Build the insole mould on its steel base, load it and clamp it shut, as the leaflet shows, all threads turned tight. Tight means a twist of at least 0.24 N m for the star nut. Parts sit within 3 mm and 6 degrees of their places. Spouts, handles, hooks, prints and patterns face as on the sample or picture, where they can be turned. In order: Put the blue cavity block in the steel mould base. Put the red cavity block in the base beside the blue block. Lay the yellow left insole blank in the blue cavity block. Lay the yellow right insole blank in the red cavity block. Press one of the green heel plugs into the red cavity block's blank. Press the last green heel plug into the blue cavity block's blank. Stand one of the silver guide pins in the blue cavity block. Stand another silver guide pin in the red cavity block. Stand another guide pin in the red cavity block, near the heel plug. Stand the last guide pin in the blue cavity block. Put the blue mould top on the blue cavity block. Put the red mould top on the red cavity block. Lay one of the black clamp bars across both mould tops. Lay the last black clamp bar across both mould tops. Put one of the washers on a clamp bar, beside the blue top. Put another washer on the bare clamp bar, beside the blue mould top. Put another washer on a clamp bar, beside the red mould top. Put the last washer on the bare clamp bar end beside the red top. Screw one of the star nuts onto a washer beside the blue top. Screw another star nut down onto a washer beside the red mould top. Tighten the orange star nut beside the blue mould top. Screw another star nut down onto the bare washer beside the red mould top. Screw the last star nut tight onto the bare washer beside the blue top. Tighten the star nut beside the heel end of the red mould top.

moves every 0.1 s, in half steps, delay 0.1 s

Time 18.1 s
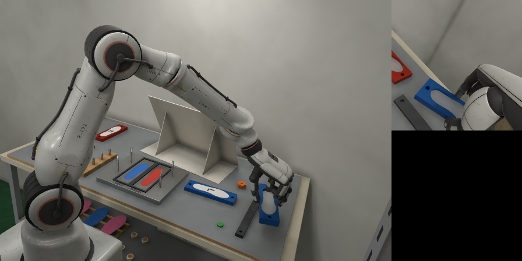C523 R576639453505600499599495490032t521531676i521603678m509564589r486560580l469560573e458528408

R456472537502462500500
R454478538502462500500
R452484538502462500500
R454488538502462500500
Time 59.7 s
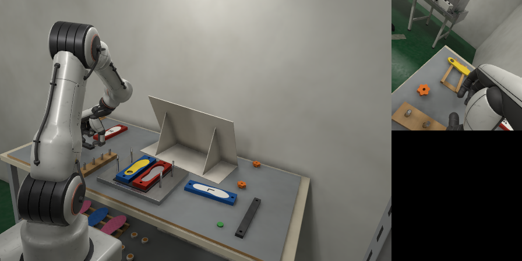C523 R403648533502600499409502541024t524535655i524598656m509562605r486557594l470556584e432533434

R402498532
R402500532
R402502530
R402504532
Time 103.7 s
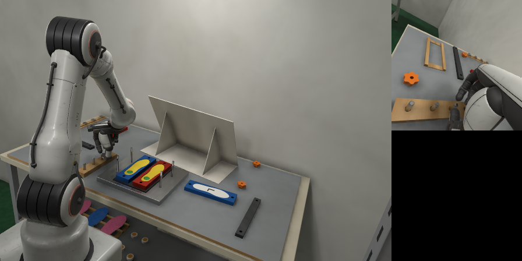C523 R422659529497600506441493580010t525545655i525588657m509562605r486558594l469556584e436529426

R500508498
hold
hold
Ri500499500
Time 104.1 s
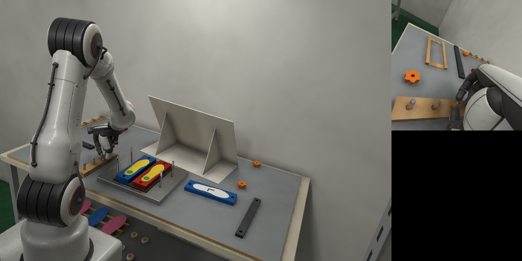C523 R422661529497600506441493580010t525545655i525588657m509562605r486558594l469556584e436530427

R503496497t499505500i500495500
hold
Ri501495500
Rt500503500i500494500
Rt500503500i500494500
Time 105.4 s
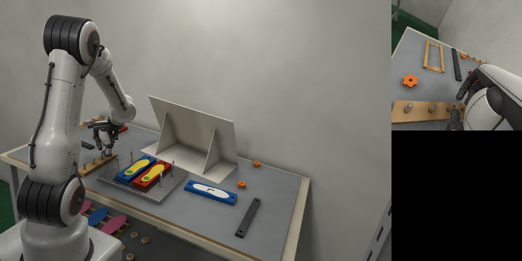C523 R422654529496600507441493580011t525544654i525590657m509562605r486558594l469556584e436528422

hold
hold
R500490498
R500486498
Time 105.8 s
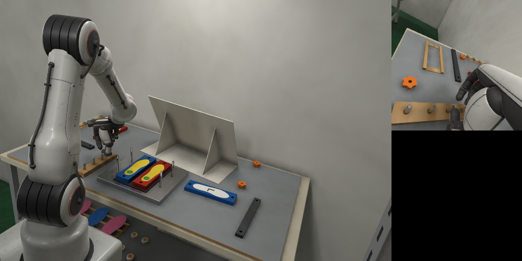C523 R422654529496600506441493580010t525545654i525589657m509562605r486558594l469556584e436528422

R500494498
R500510498500502500500
hold
hold
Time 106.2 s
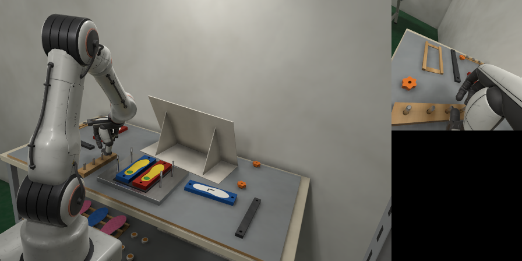C523 R422654529496600506442493581010t525545654i525589657m509562605r486558594l469556584e436528422

hold
hold
R500500498
R500502498500498500500
R500506498
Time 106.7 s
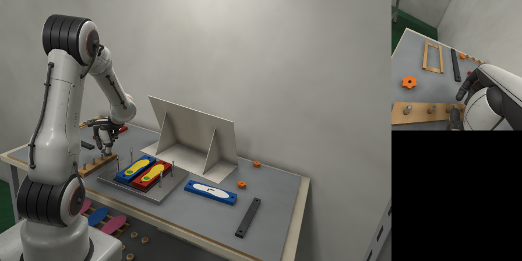C523 R422654529496600506442493581010t525545654i525589657m509562605r486558594l469556584e436528423

R500508498
R500510498
R500510498
R500510498
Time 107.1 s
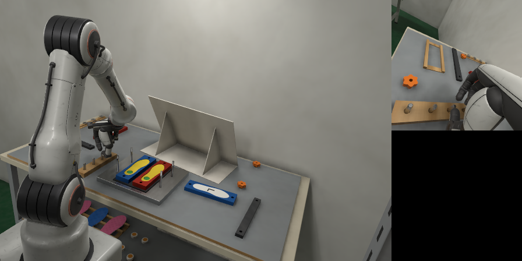C523 R422657529496600506441493580010t525545654i525589657m509562605r486558594l469556584e436529424

R500508498
R500508498
R500510498
R500510498
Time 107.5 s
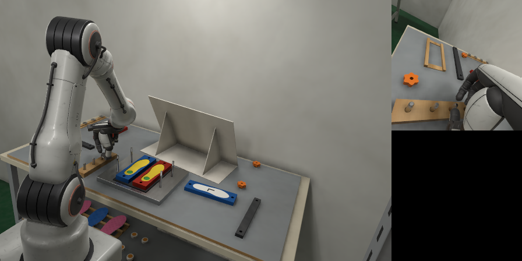C523 R422659529496600506441493580010t525545654i525589657m509562605r486558594l469556584e436529426

R500508498
R503504497
hold
hold
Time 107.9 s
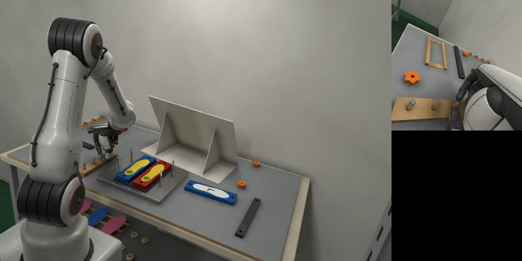C523 R422661529496600506441493580010t525545654i525589657m509562605r486558594l469556584e436530427

hold
Rt500503500i501496500
R498496500t500504500i501495500
Ri501495500
Rt500503500i500495500
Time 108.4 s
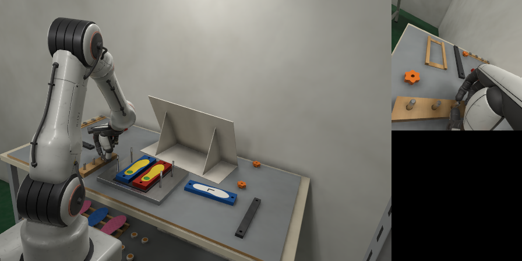C523 R422660530496600506441493580004t525548654i526585657m509562605r486558594l469556584e436530427

Rt500503500i500495500
Ri500495500
Rt500503500i501494500
R502492499t500495500i499508499
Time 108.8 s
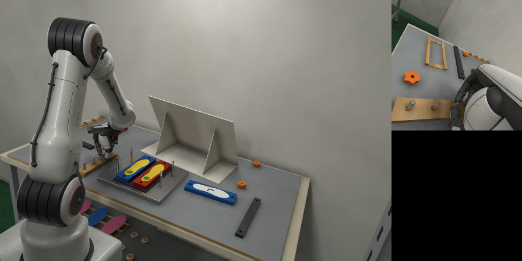C523 R422660530496600506441493580000t525550655i526580657m509562605r486558594l469556584e436530427

R502480499t500493500i499511499
R500470498i498512499
R501468496t500498500i499503500
R500476498
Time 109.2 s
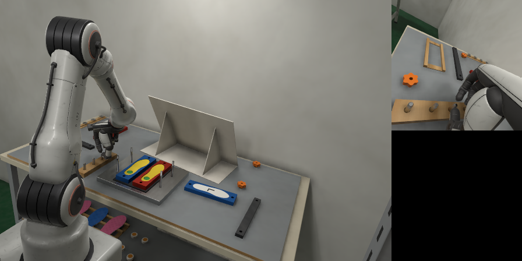C523 R422655529496600506441493580012t525544655i525591656m509562605r486558594l469556584e436528423

R500486498
R500496498
Ri500499500
hold
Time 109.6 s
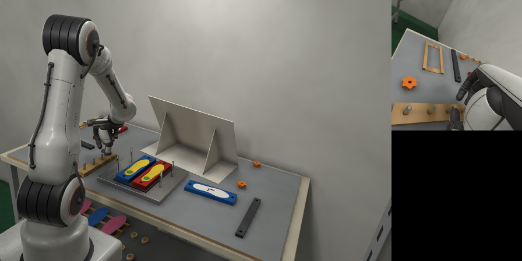C523 R422654529496600506441493580010t525544655i525589656m509562605r486558594l469556584e436528422

hold
hold
hold
hold
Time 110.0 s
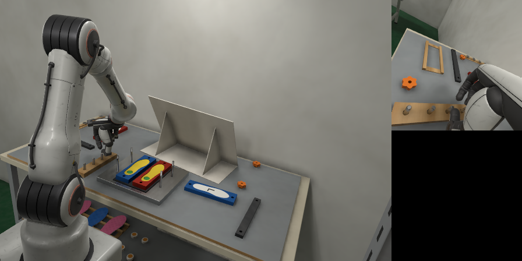C523 R422654529496600506441493580010t525544655i525589657m509562605r486558594l469556584e436528422

hold
R500490498
R503486497
R503496497
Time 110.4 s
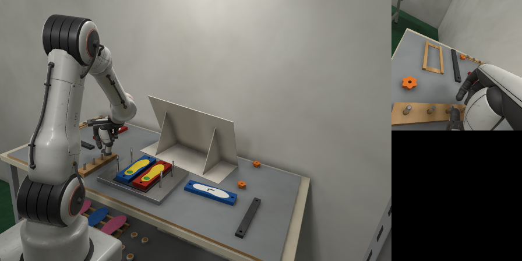C523 R422653530496600506441493580010t525544655i525589657m509562605r486558594l469556584e436528421

R500510498
R500510498
R500502498
hold
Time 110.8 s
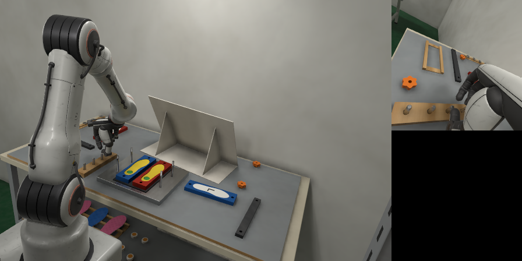C523 R422654529496600506441493580010t525544655i525589657m509562605r486558594l469556584e436528423

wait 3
R500500498
R500502498
R499506498
R500508498
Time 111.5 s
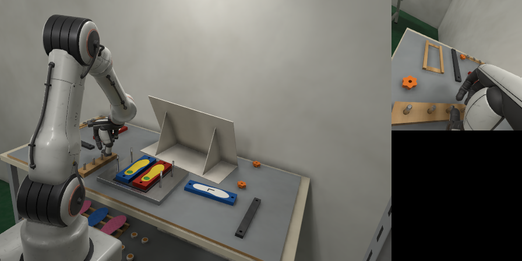C523 R422655529496600506441493580010t525544655i525589657m509562605r486558594l469556584e436528423

R500510498
R500510498
R501510496
R500508498502500500500
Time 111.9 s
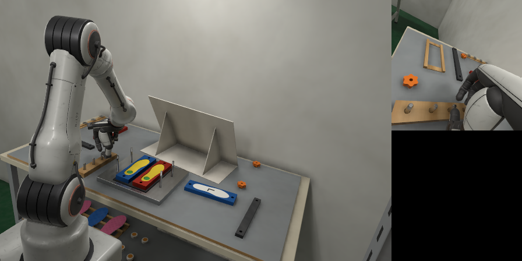C523 R422657529496600506441493580010t525544655i525589657m509562605r486558594l469556584e436529425

R502508499
R502510499
R500510498
R501508496
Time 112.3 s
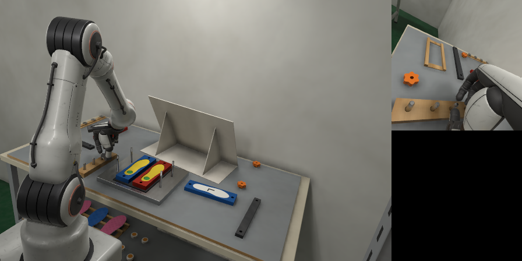C523 R422660530496600507441492580010t525544655i525589657m509562605r486558594l469556584e436529426

hold
R500498498
hold
R500498498
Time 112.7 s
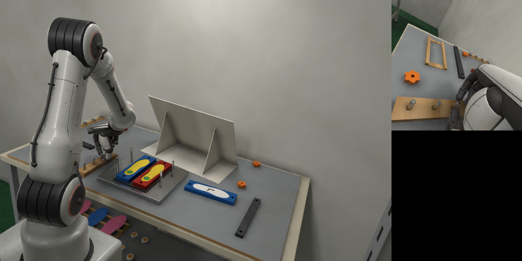C523 R422661529496600507441492580010t525544655i525589657m509562605r486558594l469556584e436529426

Rt500505500i501495500
hold
Ri501495500
Rt500503500i500495500
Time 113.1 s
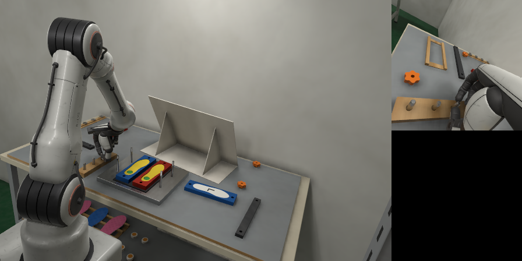C523 R422661529496600507441492580003t525549655i526584657m509562605r486558594l469556584e436529426

Ri500495500
Rt500503500i500495500
Rt500503500i501495500
Rt500499499i500499499
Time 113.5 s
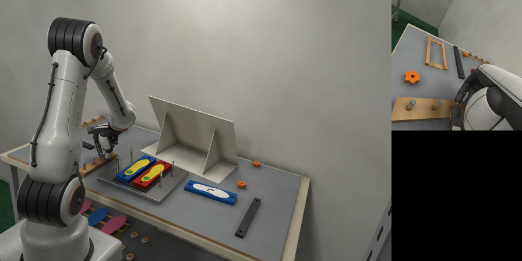C523 R422660529496600507441492580000t525551655i526579658m509562605r486558594l469556584e436529426

Rt501507496i502492495m500500498r500500498l501500498
Rt502516491i503485490m500500495r500500496l501501496
Rt503522489i504480488r500500496
Rm500500495r500500496l501501496
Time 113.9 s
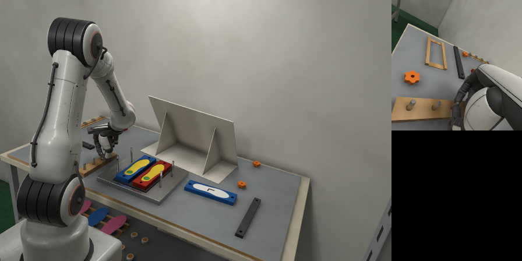C523 R422661529496600507441492580000t524553653i526577655m509562601r486558591l470557581e436529426

Rt503521489m500500496r500500496l501501497
Rm500500496r500500496l500501497
Rm500500496r499501496l500501497
Rm500500496r499501496l500501497
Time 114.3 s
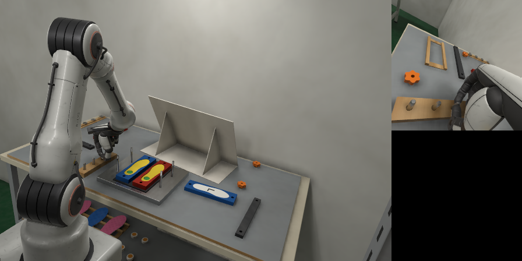C523 R422661529496600507441492580000t524553654i526577655m509562596r486558586l470558577e436529426

Rm500500496r500501496l500501497
Rm500500496r500501496l500501497
hold
Rm500501498r499502498l500500498
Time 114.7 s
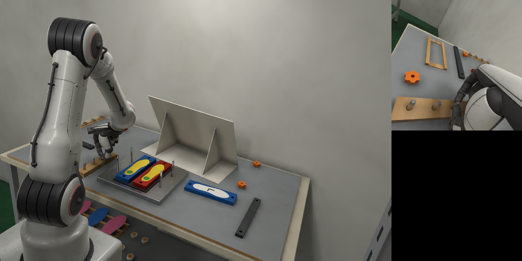C523 R422661529496600507441492580000t524553654i526577655m510562590r486559581l469559573e436529426

hold
R500492498
R500478498m500501499r500501499
R503462497
R505452495500502500500
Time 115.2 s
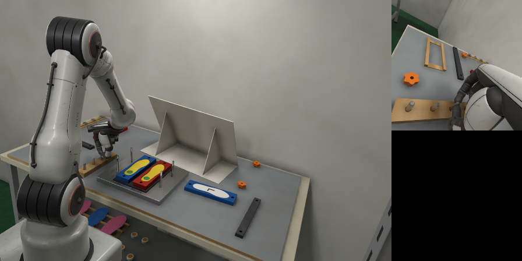C523 R422655529496600507441492580000t524553654i526577655m509564589r486561580l469559572e436528424

R518440492500506500500
R539432482500510500500
R563440470500512500500
R581464462500512500500
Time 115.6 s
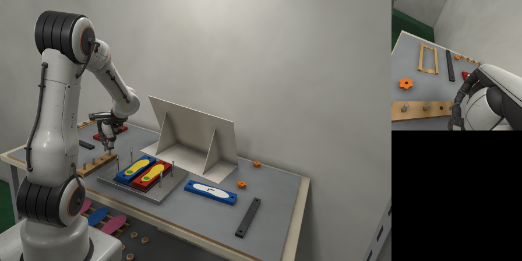C523 R432643525497600508447491585000t524553654i526577655m509564589r486561580l469559572e436525412

R594486467498512500500
R601496481498512500500
R600500501498514500500
R599502523498514500500
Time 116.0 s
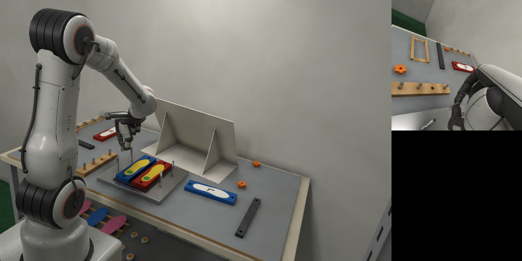C523 R453641522497600508456491589000t524553654i526577655m509564589r486561580l469559572e438525409

R594508538498512500500
R590516546500512498500
R573528540500512498500
R542538522
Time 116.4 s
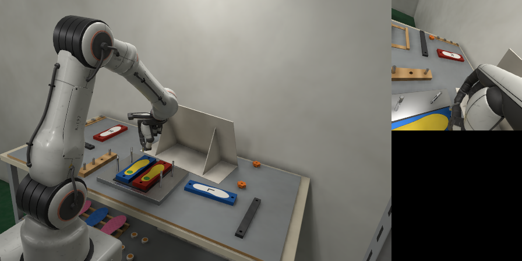C523 R469645530497600508463492593000t524553654i526577655m509564589r486561580l469559572e446528420

R517534508
R504518501
hold
hold
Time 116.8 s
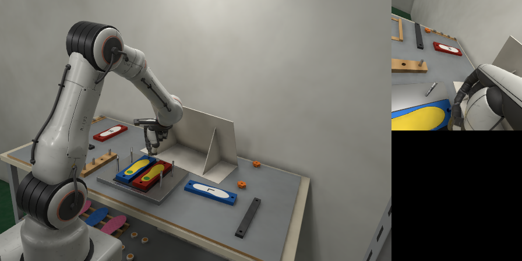C523 R471650531498600508464492593000t524553654i526577655m509564589r486561580l469559572e448530424

R500498498500502498500
hold
hold
R498500500
R498502500499500498500t504521489i504481489
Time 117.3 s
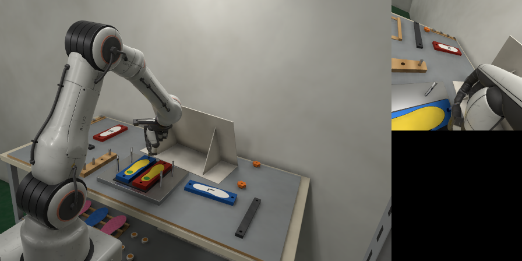C523 R471650532498600508465492593000t524553654i526577655m509564589r486561580l469559572e448530423

R500506500497500495500
R500506498499500498500
R499508498
R500508498
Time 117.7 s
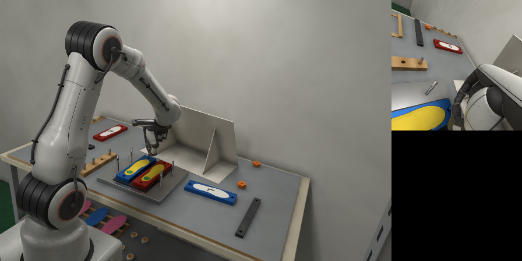C523 R471652532500600507464494593000t524553654i526577656m509564589r486561580l469559572e448530424

R500508498
R500508498
R500510498
R500512498
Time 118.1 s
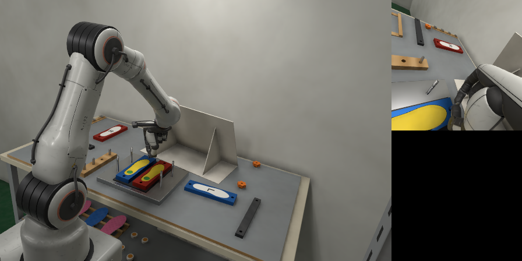C523 R471653532500600507464494593000t525553654i526577656m509564589r486561580l469559572e448531425

R500512498
R500514498
R500516498
R500516498
